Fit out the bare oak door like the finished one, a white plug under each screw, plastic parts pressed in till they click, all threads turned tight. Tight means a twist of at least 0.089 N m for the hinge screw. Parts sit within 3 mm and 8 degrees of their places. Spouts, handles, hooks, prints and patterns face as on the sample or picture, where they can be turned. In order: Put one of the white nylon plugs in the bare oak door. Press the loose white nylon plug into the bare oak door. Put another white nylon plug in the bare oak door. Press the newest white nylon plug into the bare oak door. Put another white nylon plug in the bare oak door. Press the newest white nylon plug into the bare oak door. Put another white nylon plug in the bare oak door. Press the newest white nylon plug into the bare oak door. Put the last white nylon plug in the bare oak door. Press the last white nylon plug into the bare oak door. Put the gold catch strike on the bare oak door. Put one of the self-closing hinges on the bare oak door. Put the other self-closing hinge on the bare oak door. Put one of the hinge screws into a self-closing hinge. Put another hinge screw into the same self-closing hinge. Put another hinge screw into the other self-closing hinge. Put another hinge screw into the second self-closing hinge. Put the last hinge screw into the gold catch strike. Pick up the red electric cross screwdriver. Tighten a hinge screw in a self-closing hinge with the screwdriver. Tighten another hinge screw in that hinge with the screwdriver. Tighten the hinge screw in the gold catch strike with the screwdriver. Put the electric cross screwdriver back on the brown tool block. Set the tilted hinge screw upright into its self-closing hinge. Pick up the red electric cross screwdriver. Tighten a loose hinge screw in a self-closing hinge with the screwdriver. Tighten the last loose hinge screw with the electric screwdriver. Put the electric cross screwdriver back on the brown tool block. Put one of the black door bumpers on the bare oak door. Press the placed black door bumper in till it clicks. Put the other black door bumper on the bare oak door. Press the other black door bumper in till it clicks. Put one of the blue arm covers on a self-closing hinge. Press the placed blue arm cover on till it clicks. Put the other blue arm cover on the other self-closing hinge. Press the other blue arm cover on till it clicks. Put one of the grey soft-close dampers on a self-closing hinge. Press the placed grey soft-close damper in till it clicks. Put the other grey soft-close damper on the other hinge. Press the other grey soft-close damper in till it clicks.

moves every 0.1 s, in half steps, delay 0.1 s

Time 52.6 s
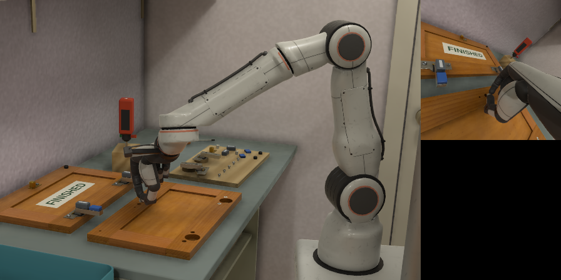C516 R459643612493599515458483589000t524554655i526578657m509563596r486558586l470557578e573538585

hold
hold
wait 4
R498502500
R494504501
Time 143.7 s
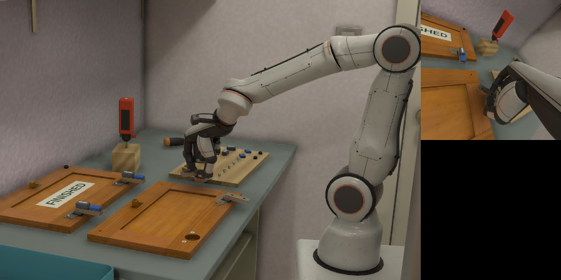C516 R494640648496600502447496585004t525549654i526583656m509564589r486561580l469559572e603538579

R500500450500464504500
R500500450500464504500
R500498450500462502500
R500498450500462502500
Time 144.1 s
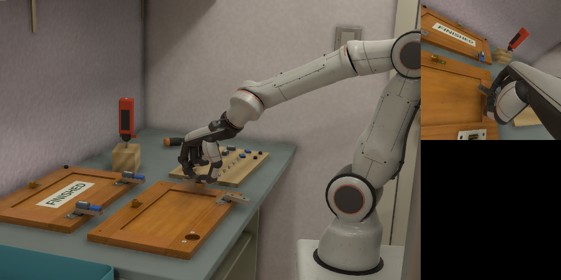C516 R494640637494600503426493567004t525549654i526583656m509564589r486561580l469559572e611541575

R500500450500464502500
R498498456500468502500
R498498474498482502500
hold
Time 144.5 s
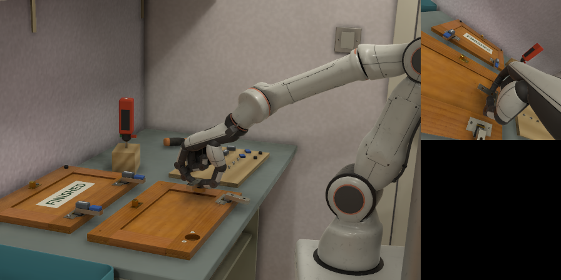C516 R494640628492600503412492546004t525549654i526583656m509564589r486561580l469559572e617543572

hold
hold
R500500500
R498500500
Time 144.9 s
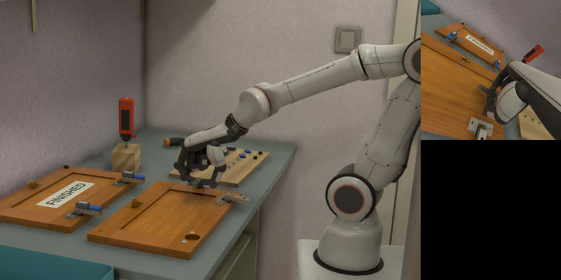C516 R494640627492600502412492546004t525549654i526583656m509564589r486561580l469559572e617543572

R490500497500494500500
R479498492500488500500
R464498481502480500500
R451498472502470502500
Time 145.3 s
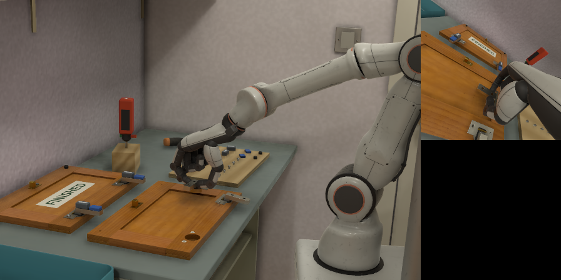C516 R492640626492600502410492542004t525549654i526583656m509564589r486561580l469559572e615542573

R449498466502464502500
R453496462502462504500
R458496457502462504500
R464498457502462504500
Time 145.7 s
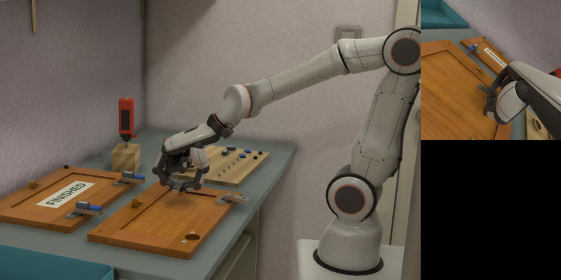C516 R480639618491600502402490515004t525549654i526583656m509564589r486561580l469559572e607539578

R470498454502462504500
R476496452502462504500
R486496449502462504500
R492496449502462504500
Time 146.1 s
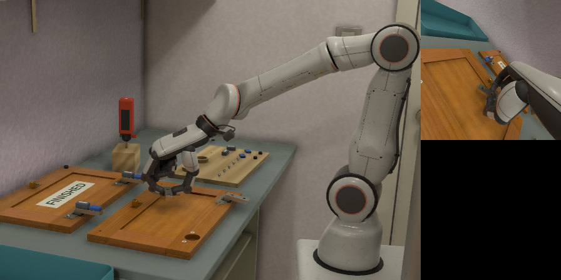C516 R474639608488599503402489486004t525549654i526583656m509564589r486561580l469559572e601538581

R495496446504462502500
R501496446504462502500
R509498443502462502500
R513498441502464502500
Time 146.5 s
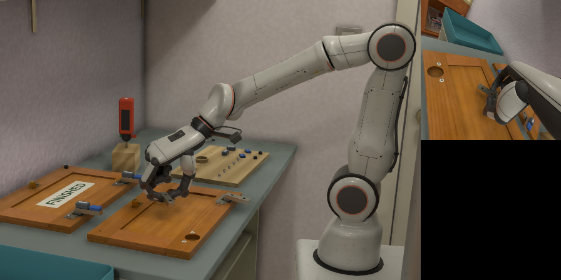C516 R473639597486599504410489458004t525549654i526583656m509564589r486561580l469559572e599537583

R519498440504464500500
R523498440504462500500
R529496439504462500500
R533496439504462500500
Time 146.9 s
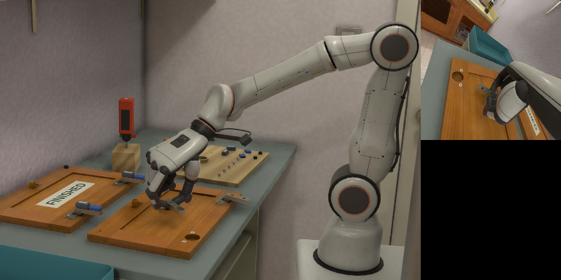C516 R477638584484599504425491435004t525549654i526583656m509564589r486561580l469559572e600538583

R537498439504462500500
R541500440504462500500
R545498440504462500500
R547498442504464500500
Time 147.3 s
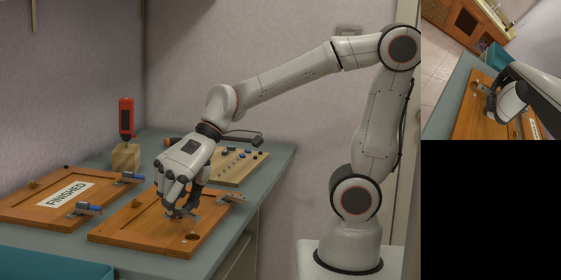C516 R485638571482598504446494416004t525549654i526583656m509564589r486561580l469559572e604538584

R542500452504470498500
R533504467502478498500
R521512482500488498500
R510518495
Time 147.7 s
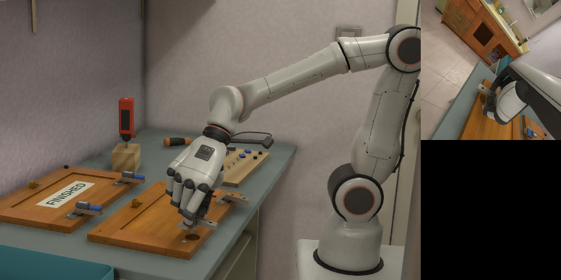C516 R493639562481598504464497407004t525549654i526583656m509564589r486561580l469559572e608539585

R502514500
hold
hold
hold
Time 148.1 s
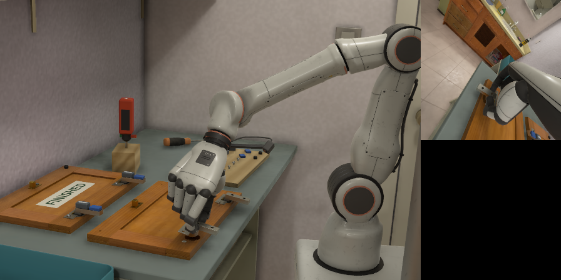C516 R493641561481598504464497407004t525549654i526583656m509564589r486561580l469559572e607539585

hold
R502498500500498500500
hold
R500500502
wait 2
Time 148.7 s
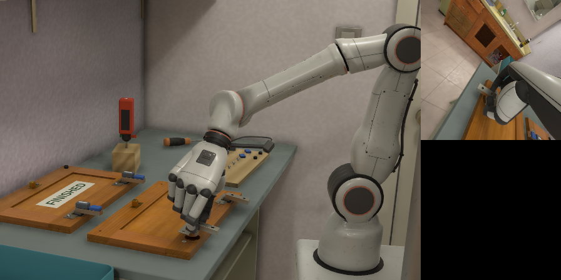C516 R494641561481598503465496406004t525549654i526583656m509564589r486561580l469559572e607539585

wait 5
R502500502
R504504500
R506506499
R506504499
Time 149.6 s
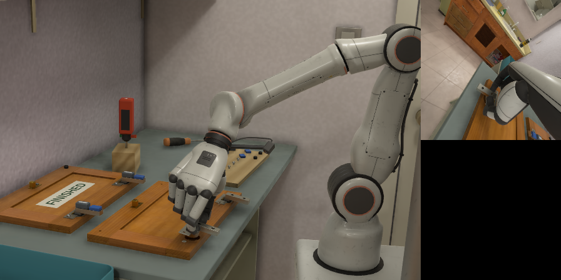C516 R494642561481598503465496406004t525549654i526583656m509564589r486561580l469559572e607539585

R504504500
hold
R500504500
R500504502
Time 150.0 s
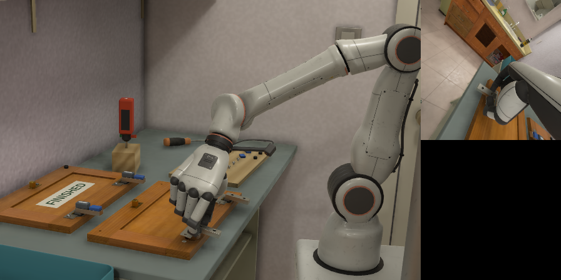C516 R495643561481598503465497406004t525549654i526583656m509564589r486561580l469559572e607539585

R502504500500500498500
R504500500500500496500
R502500500497500492500
R498500502495500488500
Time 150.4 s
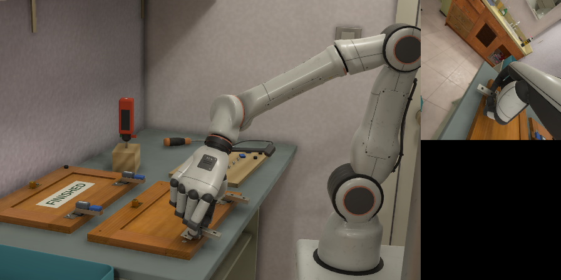C516 R495644561484599503465497406004t525549654i526583656m509564589r486561580l469559572e606539585

R494502504495500484500
R494502504495500484500
R496502502497500490500
R498500502498500496500
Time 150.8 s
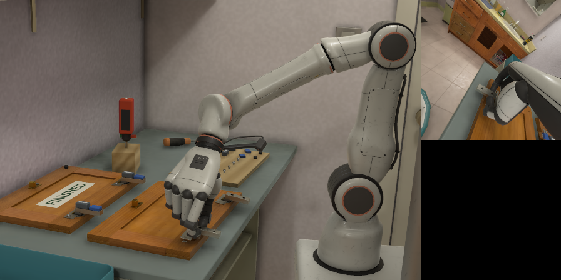C516 R495644561494600499465497407004t524549654i526583656m509564589r486561580l469559572e599537586

hold
hold
hold
R502498500
hold
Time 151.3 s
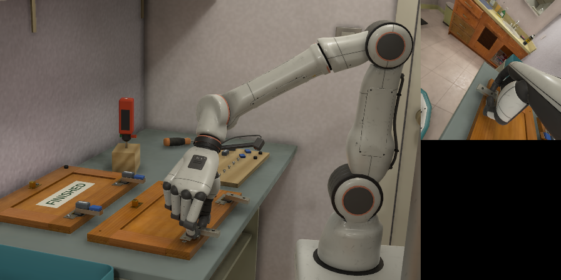C516 R494644561495600499465497407004t524549654i526583656m509564589r486561580l469559572e597537586

hold
hold
R500502502500502500500
R500504502500504500500
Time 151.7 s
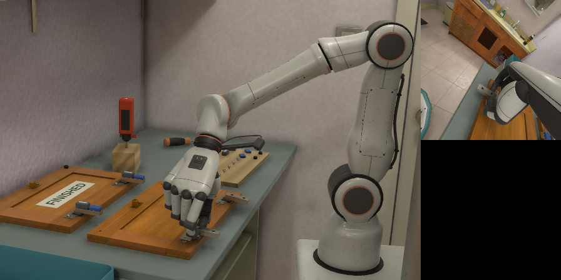C516 R495644561495600499465497407004t524549654i526583656m509564589r486561580l469559572e597537586

R500506500
R500504500
hold
hold
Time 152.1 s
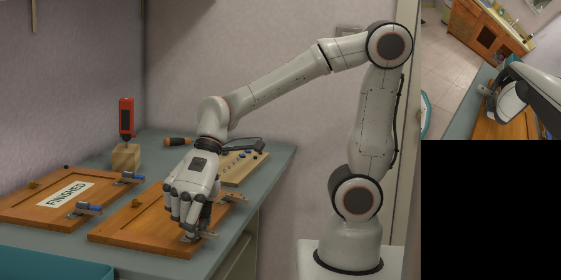C516 R494646561495600499463497407004t524549654i526583656m509564589r486561580l469559572e597537586

R502500502t501506498i501494497
Rt500502499i500498499
Rt500499500i500501500
Rt500499500i500501500
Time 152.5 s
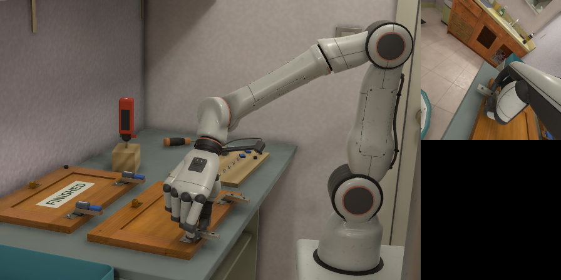C516 R495646561495600499463497407004t524549654i526583656m509564589r486561580l469559572e597537586

Rt500498500i500502500
Rt500497500i500502500
Rt500495500i499506499m500499503r500499502l500499502
Ri499505500m500499508r500498506l500500504
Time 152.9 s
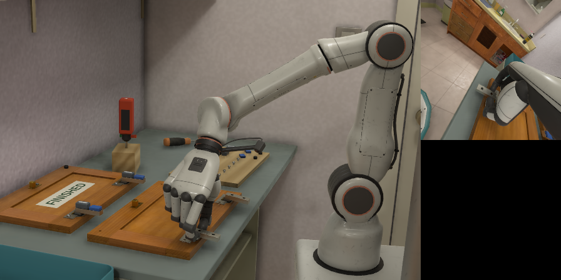C516 R495646561495600499463497407009t524545654i525586657m509564589r486561580l469559572e597537586

Rt500498500m500499508r500498505l501497507
Rm500500509r500498509l501498504
Rt500500501m500499508l501497505
Rm500499507r500499506l501498504
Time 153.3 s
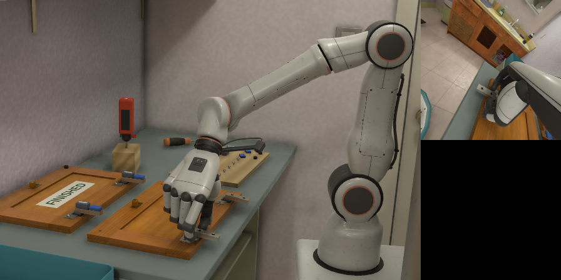C516 R495646561495600499463497407013t524542654i525591657m509563600r486557589l469557579e597537586

Rm499500503l501499504
Rm499500502r500500502
Rm500500501l500501502
R500496500t500503500i500497500
R500484500t500505500i500495500
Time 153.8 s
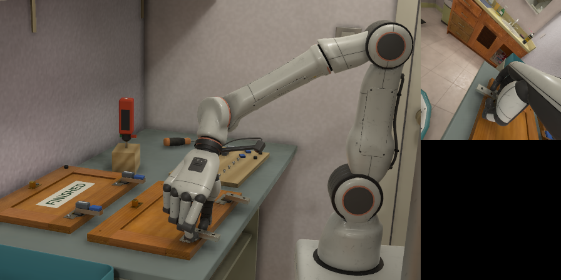C516 R495646561495600499463497407013t524542655i524591657m509562605r486557593l470555584e597537586

R500474504i501495500
R504470518502504500500t500503500i500496500
R505474534502510500500t500499500i500499500
R507484562504518500500t500500499i500497499r500500499l501500499
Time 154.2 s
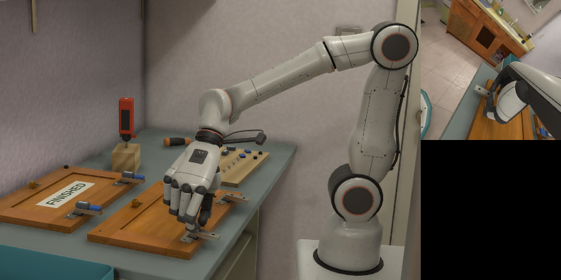C516 R495641563494600500462498408005t524547655i525586657m509562605r486557594l469556585e600537585

R511494587506526499500i500499500r500500501l501500500
R515500601508530499500t500502499i500497499r500501500
R517500609510532499500t501505499i501495498m500500497r500501497l500500498
R515500611512532499500t500501500i500499499m500500501r499500500l500499500
